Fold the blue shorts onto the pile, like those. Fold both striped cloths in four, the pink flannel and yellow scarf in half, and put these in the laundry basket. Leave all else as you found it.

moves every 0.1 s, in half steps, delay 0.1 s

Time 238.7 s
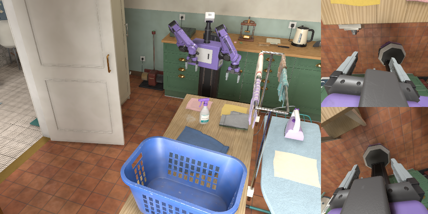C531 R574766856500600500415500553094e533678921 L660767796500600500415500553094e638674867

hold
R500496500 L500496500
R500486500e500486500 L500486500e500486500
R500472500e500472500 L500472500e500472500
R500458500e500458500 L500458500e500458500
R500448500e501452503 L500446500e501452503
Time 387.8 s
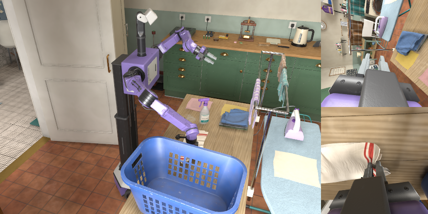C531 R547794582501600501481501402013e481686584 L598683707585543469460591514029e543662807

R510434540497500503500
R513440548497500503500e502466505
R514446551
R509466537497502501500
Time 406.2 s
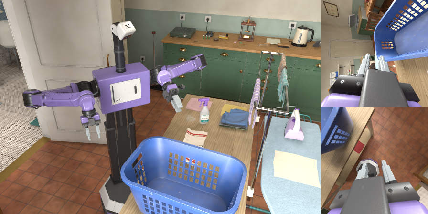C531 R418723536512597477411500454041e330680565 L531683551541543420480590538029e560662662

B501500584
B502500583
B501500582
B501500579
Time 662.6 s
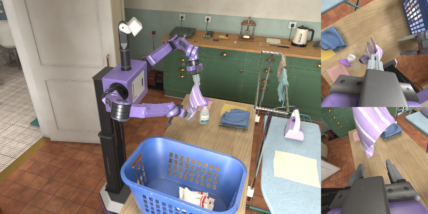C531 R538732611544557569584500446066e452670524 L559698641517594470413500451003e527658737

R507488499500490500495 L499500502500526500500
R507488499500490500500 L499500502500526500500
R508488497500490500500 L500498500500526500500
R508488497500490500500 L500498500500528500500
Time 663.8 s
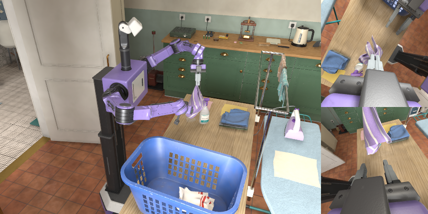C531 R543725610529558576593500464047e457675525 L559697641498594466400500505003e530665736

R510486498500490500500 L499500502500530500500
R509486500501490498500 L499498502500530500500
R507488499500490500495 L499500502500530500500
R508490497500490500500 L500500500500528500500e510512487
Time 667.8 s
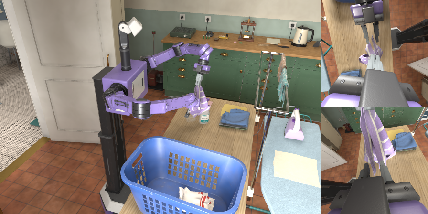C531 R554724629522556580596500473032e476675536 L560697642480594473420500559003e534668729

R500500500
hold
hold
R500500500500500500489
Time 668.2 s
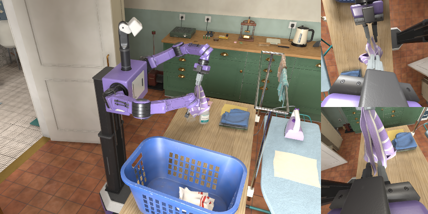C531 R554724629522556580596500473020e476675536 L560697642480594473420500559003e534668729

hold
R500500500500500500492
hold
hold
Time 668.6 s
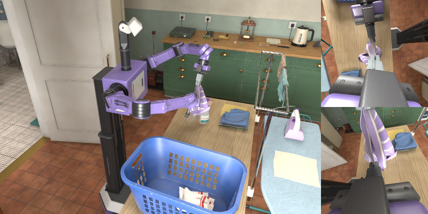C531 R554724629522556580596500473002e476675536 L560697642480594473420500559003e534668729

hold
hold
hold
hold
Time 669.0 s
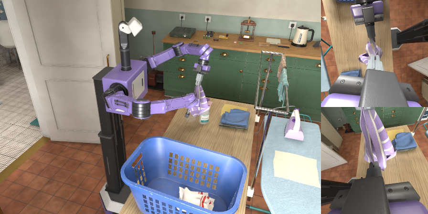C531 R554724629522556580596500473002e476675536 L560697642480594473420500559003e534668729

hold
hold
R493480481497500501500 L499500497495498502500
R486458463495500502500 L498500495490494507500
R483442450493500501500 L497500492488490508500
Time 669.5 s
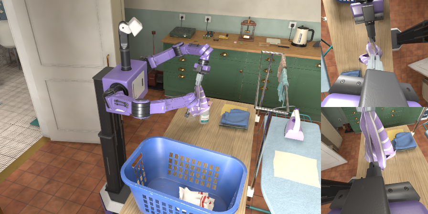C531 R553721625522557579596500473002e473673535 L560697641478593470419500558003e534669730

R483438450492500503500 L495500487487490509500
R486436454492500503500 L493502481485490509500
R489432457492500503500 L495504478484490510500
R493428464490498502500 L494506475482488511500e504526511
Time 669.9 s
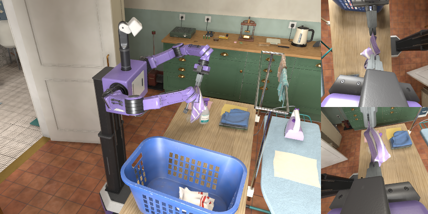C531 R550709617522562576596500472002e466667532 L559698638476588460415500553003e534671732

R495420469488498503500 L493508468479488512500e504530511
R499406473485500504500 L486512454474486514500e504532511
R502396477484500506500 L485514442469486514500e506538507
R504402482482500505500 L485516442466484515500
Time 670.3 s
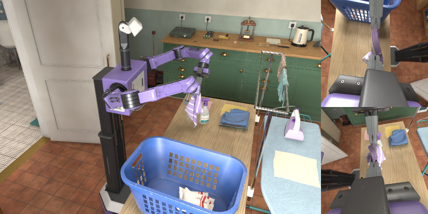C531 R550692611520569570596500473002e464658535 L557700630472578444411500545003e535677733

R504422486482500505500 L488514450468484516510
R504450491 L494508471477488511500
R503474495495500502500 L499504488484492506513
R501490498 L499500497490494502500
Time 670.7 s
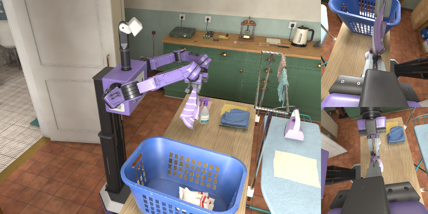C531 R551681609518575564596500473002e464652540 L555701624472566430407500538025e535683736

R501494498 L498500499492494503512
R499494497498500499500 L498500499494494504500
R499492497 L501502503494494504504
R499484497495500502500 L503508508492494503500
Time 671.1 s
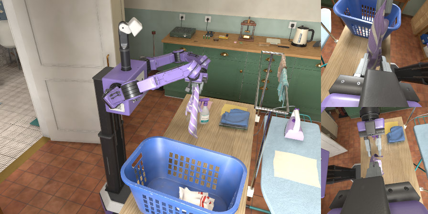C531 R551680608518575563596500473002e465651541 L555702623473562426406500534041e534684738

R501472498494500504500 L505518518488494503503
R501456498492500503500 L512534532485494504500
R501444498493498501500 L516548542485494504504
R500432496493500501500 L521558554488492503500
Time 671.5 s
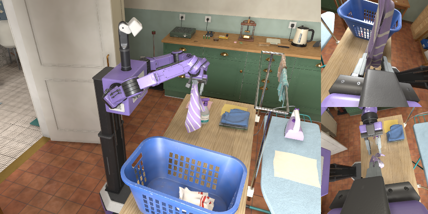C531 R551672608517578560596500473002e465648544 L557707628475555420405500530048e531690745

R501426494493500501500e513478530 L523566559489494504503
R501422494492500503500 L524572564489494504500
R501424494493500501500 L523570559489494504500e466534540
R500448496 L516548542e478524525
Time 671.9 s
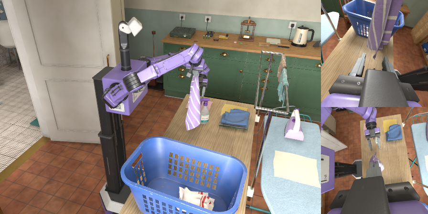C531 R551658606516581556596500473002e468643551 L561720640477549416403500526051e524696754

R498476499 L509522519
L501504503
R500500496500500500500 L499500497500500500500
hold
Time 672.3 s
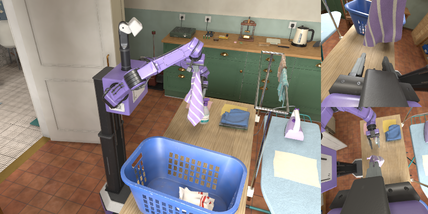C531 R551655606516582555596500473002e468642553 L562723642478547415403500525051e523697755

R500500500
hold
hold
hold
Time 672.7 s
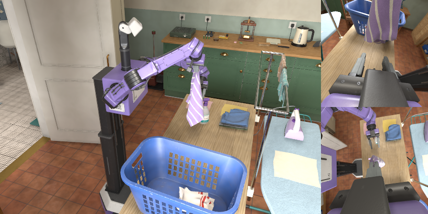C531 R551655607516582555596500473002e468642553 L562723642478547415403500525051e523697755

R500500500
hold
hold
L500500500
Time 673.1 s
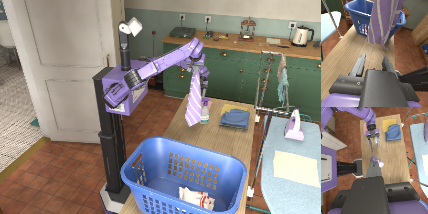C531 R551655606516582555596500473002e468642553 L562723642478547415403500525051e523697755

hold
hold
hold
hold
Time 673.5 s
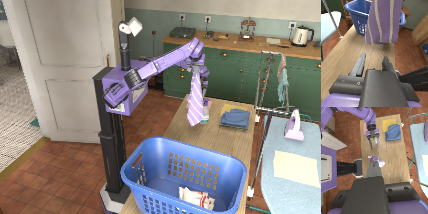C531 R551655607516582555596500473002e468642553 L562723642478547415403500525051e523697755

hold
hold
hold
hold
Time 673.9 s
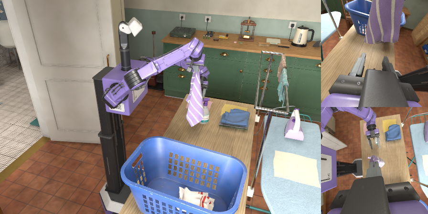C531 R551655607516582555596500473002e468642553 L562723642478547415403500525051e523697755

hold
hold
hold
hold
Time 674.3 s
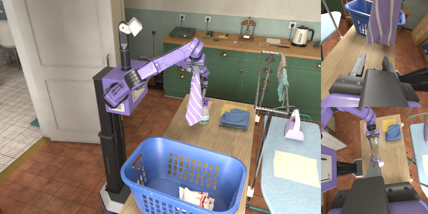C531 R551655607516582555596500473002e468642553 L562723642478547415403500525051e523697755

hold
hold
hold
hold
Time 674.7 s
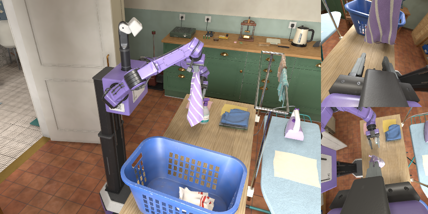C531 R551655607516582555596500473002e468642553 L562723642478547415403500525051e523697755

hold
hold
hold
hold
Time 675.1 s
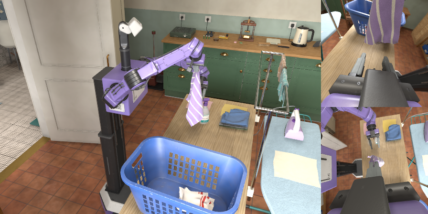C531 R551655607516582555596500473002e468642553 L562723642478547415403500525051e523697755

hold
hold
hold
hold
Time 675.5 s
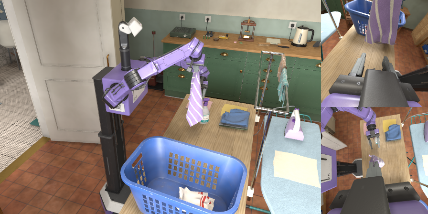C531 R551655607516582555596500473002e468642553 L562723642478547415403500525051e523697755

hold
hold
hold
hold
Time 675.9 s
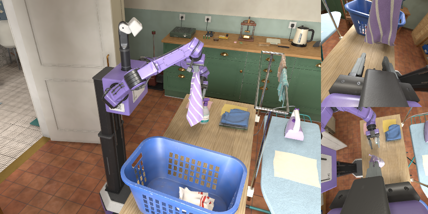C531 R551655607516582555596500473002e468642553 L562723642478547415403500525051e523697755

hold
hold
hold
hold
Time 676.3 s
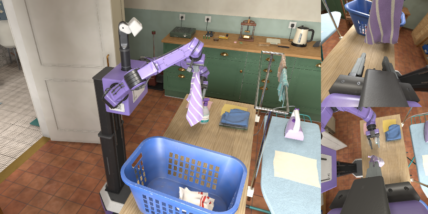C531 R551655607516582555596500473002e468642553 L562723642478547415403500525051e523697755

hold
hold
hold
hold
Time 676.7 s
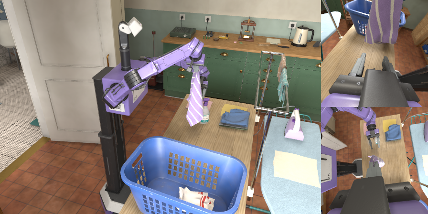C531 R551655607516582555596500473002e468642553 L562723642478547415403500525051e523697755

hold
hold
hold
hold
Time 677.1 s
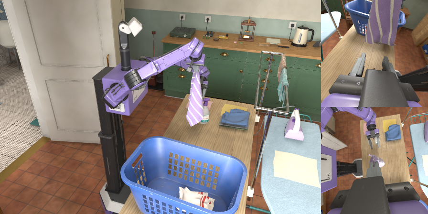C531 R551655607516582555596500473002e468642553 L562723642478547415403500525051e523697755

hold
L482486505500492500500
L465472510500484500500
L455464512500478500500
L451464511503474499497
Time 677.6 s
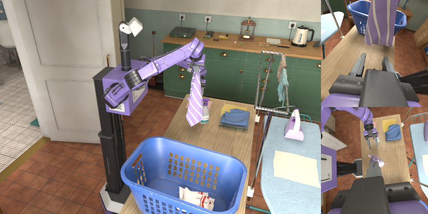C531 R551656606516582555596500473002e468642553 L559720643483547413402500519051e520696758

R497498501 L454468505503472499500
L456470500502470501500
L459476492502466501500
L464480488502464501500
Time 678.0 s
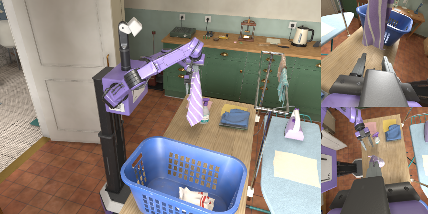C531 R551655607516582555596500473002e468642553 L549713644503549413400500497048e510692767

L469486481503462499500
L477492478502464501497
L487498472500474500500
L497506468500484500500
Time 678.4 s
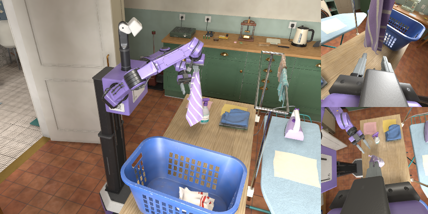C531 R551655607516582555596500473002e468642553 L544712640522550416403500475045e510690767

L504516462
L510524459
L515528458e544512463
L516526461500498500497e540514466
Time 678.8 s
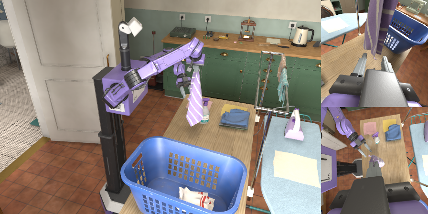C531 R551655607516582555596500473002e468642553 L546715632524550417404500472045e518690761

L512518475e524510476
L505508489500500500500e509504489
L501502498e501502498
L499500502500500500487
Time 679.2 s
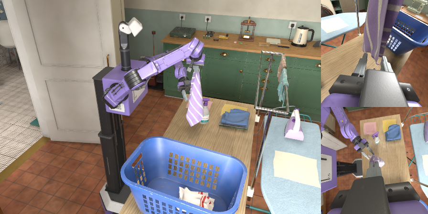C531 R551655607516582555596500473002e468642553 L548718629524550417404500472042e521692758

hold
L500500500
hold
L500500500500500500484
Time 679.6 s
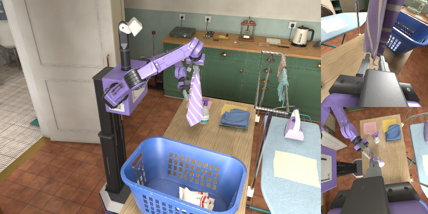C531 R551655607516582555596500473002e468642553 L548718629525550417404500472029e521692758

hold
hold
hold
hold
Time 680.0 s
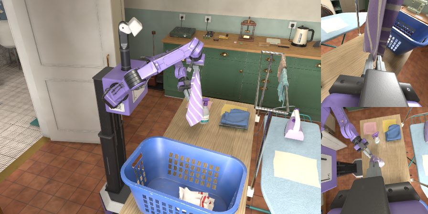C531 R551655607516582555596500473002e468642553 L548718629525550417404500472013e521692758

hold
hold
hold
hold
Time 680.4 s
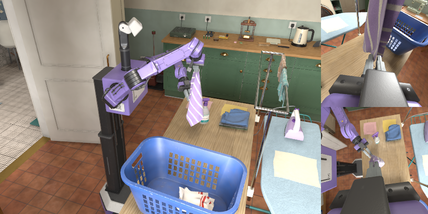C531 R551655607516582555596500473002e468642553 L548718629525550417404500472013e521692758

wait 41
L498498499500500500494
L498498499500500500494
hold
L500500500
L500500500500500500495
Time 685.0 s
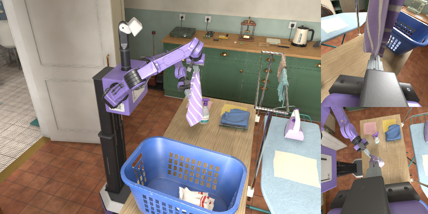C531 R551655607516582555596500473002e468642553 L547718629525550417404500472003e521692758

hold
hold
hold
L500500500
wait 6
R488516488497498501500 L495504511506502501500
R476532476495494502500 L488506521514504502500
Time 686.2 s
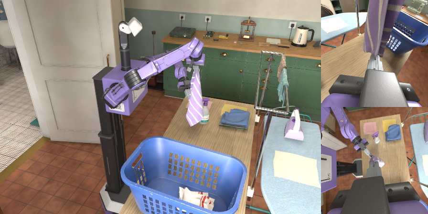C531 R551655607516582555596500473002e468642552 L547718629524550417404500472002e521692758

R467542467492492503500 L483508527518506504500
R463546465490492502500 L481508527520508505500
R463548465490492502500 L480510528520508505500
R465552466490492502500 L479510530522510506500
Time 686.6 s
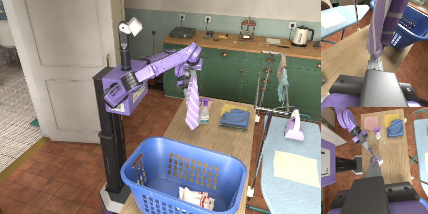C531 R545663601513585552597499477002e462644545 L545719634520560422403501476002e519690760

R467556467489492504500 L479510530523510506500
R467560467488490503500 L478510529524508505500
R468564470488490503500 L477512527524508505500
R467568472488490501500 L475512526526510505500
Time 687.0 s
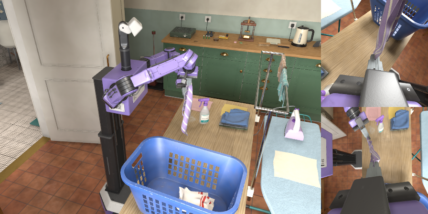C531 R539673595509588547598500482002e459646541 L541721639514570430402501481002e518688760

R468570474489492499500e478526466 L476510524525510503500
R471574476490492498500 L474510523524508500500
R473576477491492496500 L473510521521506497500
R472576479492492494500 L471510520522506495500
